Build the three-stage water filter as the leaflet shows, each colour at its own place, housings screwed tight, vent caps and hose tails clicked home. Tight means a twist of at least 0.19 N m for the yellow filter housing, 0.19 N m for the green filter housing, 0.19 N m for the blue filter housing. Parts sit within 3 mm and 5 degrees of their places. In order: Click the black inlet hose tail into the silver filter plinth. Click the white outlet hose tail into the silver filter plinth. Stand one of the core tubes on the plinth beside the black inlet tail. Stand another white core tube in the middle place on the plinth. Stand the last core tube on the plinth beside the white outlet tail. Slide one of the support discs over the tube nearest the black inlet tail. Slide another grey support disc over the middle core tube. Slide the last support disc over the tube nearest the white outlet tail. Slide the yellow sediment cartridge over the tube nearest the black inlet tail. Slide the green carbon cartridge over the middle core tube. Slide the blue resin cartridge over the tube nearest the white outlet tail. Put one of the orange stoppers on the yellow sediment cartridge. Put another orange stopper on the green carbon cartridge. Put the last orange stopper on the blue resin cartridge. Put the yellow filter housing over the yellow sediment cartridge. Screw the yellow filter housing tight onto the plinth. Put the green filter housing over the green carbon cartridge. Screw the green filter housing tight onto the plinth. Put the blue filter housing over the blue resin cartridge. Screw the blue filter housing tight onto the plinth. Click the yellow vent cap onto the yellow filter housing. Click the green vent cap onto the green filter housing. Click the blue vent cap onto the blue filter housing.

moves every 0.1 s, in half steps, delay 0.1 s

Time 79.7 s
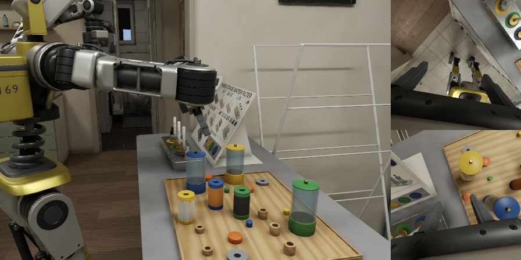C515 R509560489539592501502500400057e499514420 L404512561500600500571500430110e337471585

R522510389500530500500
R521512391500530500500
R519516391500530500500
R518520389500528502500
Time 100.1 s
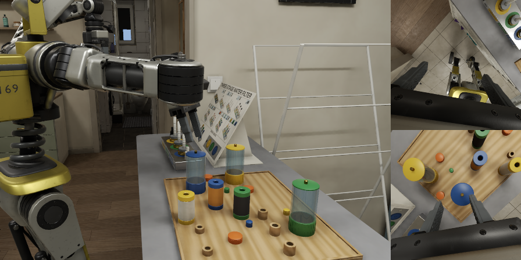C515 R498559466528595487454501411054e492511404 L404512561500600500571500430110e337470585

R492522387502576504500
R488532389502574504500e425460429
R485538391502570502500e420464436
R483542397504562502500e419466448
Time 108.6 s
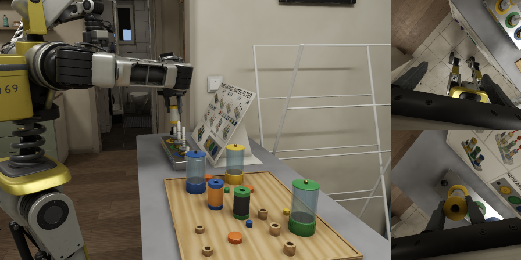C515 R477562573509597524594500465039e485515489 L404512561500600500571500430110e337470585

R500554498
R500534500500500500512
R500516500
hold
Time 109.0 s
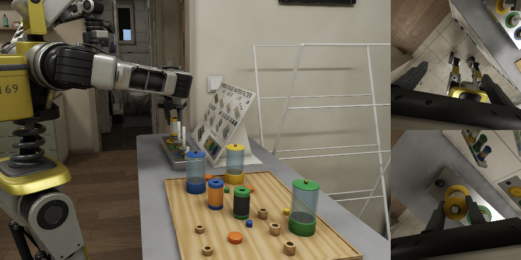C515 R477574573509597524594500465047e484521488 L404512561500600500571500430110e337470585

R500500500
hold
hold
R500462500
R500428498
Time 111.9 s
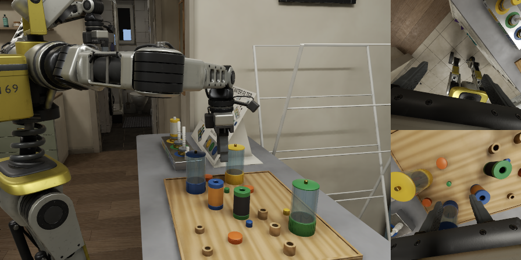C515 R518569453504600501502500400054e483506392 L404512561500600500571500430110e337470585

R535520398500524506500e464484467
R532524406500518504500e472492476
R525526428
R515526453
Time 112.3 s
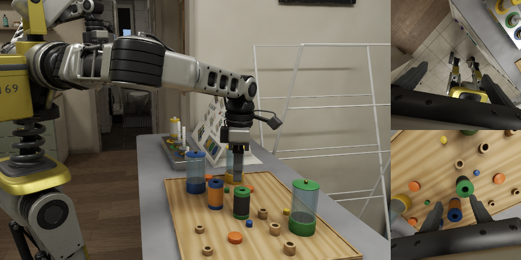C515 R526573432500600500486500401054e475502384 L404512561500600500571500430110e337470585

R508518476
hold
R500500500
hold
R500500500500502500500
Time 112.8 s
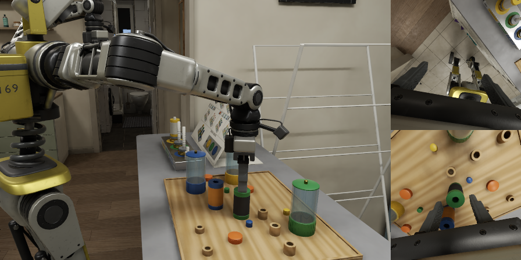C515 R527577427500600500486500401054e473501384 L404512561500600500571500430110e337470585

hold
R500514502
R500538502
R500550502
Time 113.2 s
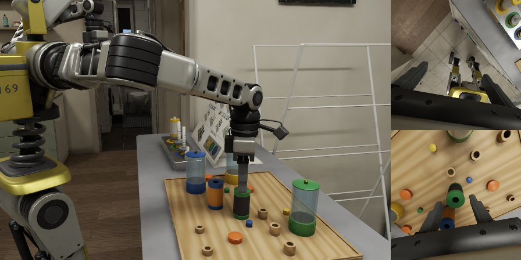C515 R527578427500600500485500401054e474501384 L404512561500600500571500430110e337470585

R500544500
R500528500
hold
hold
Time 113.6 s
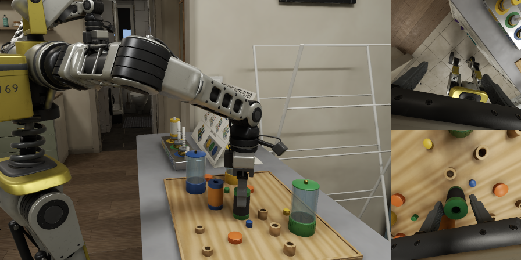C515 R527587428500600500485500401054e476503386 L404512561500600500571500430110e337470585

R500500500500500500479
hold
hold
hold
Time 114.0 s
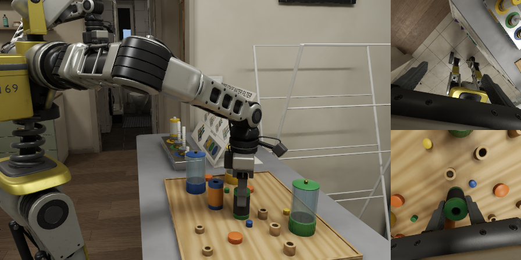C515 R527587428500600500485500401039e476503386 L404512561500600500571500430110e337470585

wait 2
R500470500
R500440504
R499422520500494500500
R493420542500488500500
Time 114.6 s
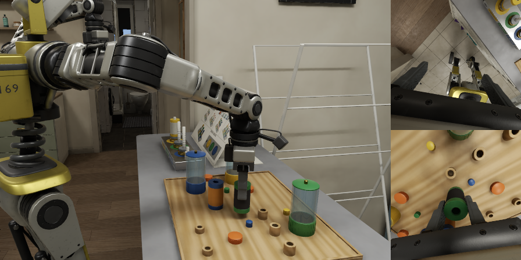C515 R527580428500600500485500401039e475501384 L404512561500600500571500430110e337470585

R492426564500482500500
R489436579500478500500
R486446589500474500500
R486454593500472500500
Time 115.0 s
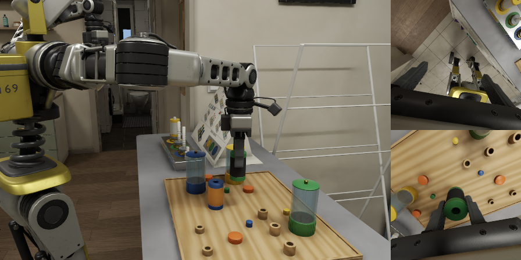C515 R525566438500600500495500400039e477503387 L404512561500600500571500430110e337470585

R484460595500472500500
R479464597500472500500
R477470599500470500500
R475476599500470500500
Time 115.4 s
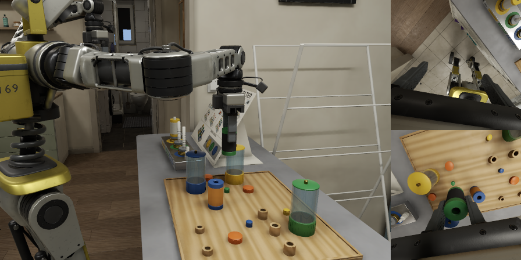C515 R521555461500600500519500402039e488507398 L404512561500600500571500430110e337470585

R473482600500470500500e543512575
R471488600500470500500
R467492600500470500500
R465494598500470502500
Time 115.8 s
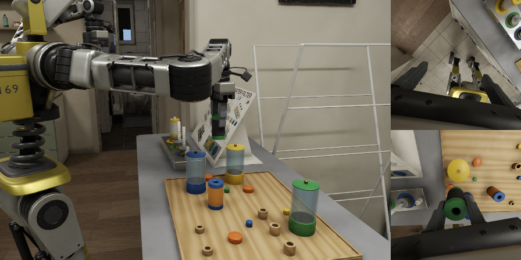C515 R515551483501600500541499409039e497511415 L404512561500600500571500430110e337470585

R463494598502470500500
R461494598502470500500
R459494597500468500500
R457492597500468500500e504482588
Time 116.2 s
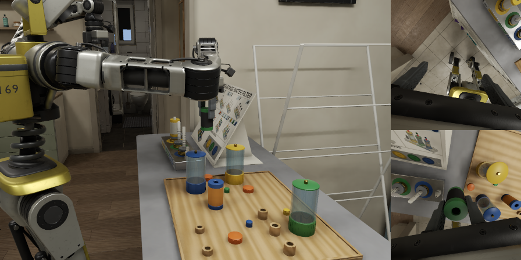C515 R507550504500600500561500421039e502513435 L404512561500600500571500430110e337470585

R455494595502470500500e498476588
R454494593502470500500e492482588
R452496593500470500500
R450496593500470500500
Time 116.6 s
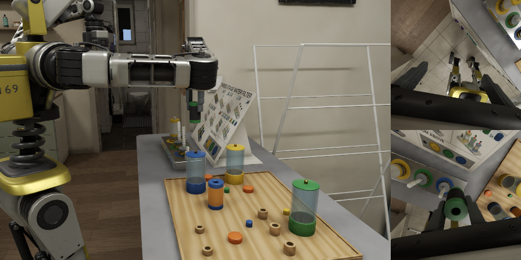C515 R497549525500600500578500437039e501509455 L404512561500600500571500430110e337471584

R448500589502474500500
R450506583502480500500
R462512564
R475516542500496500500
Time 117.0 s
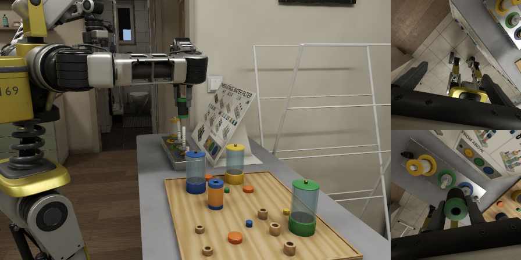C515 R486549545500600500589500453039e495508475 L404512561500600500571500430110e337471584

R489512519
hold
hold
R500500500
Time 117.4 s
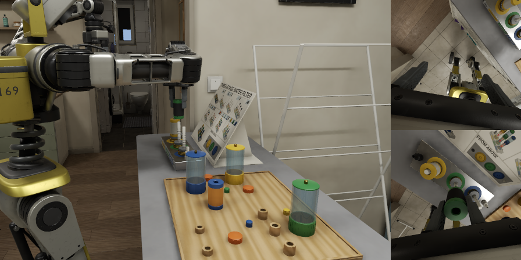C515 R482551550500600500589500455039e492509480 L404512561500600500571500430110e337471584

R500502500
R500512500
R502524500
R502526500
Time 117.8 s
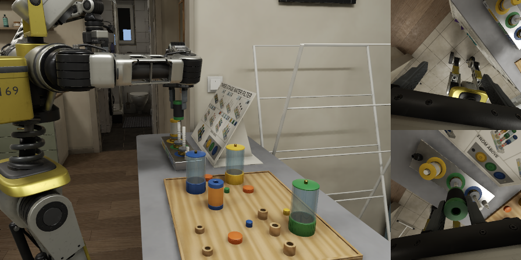C515 R482553550500600500589500455039e492509480 L404512561500600500571500430110e337471584

R500520502
R500510500
hold
R500500500
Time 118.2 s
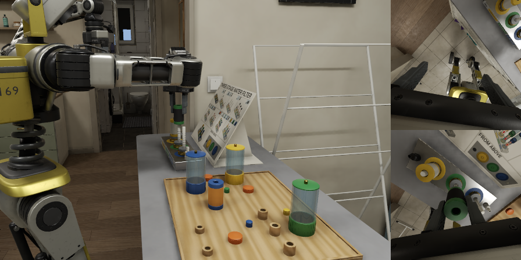C515 R482556551500600500589500455039e492511480 L404512561500600500571500430110e337471584

hold
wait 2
R500526500
R500554500
R500572500
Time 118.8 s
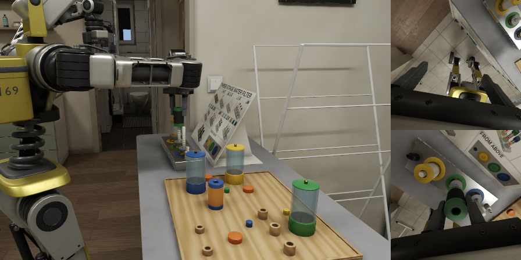C515 R482560551500600499589500455039e492512480 L404512561500600500571500430110e337471584

R500572500
R500556498
R500534500502500500513
R500516500
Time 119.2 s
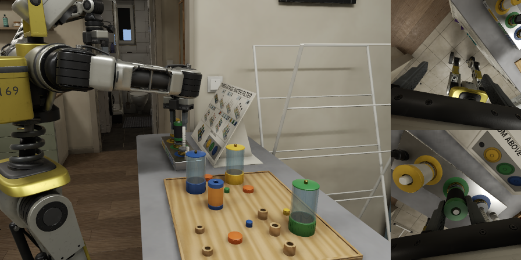C515 R482574550500600500589500455039e492519479 L404512561500600500571500430110e337471584

hold
R500500500
hold
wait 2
R500464500
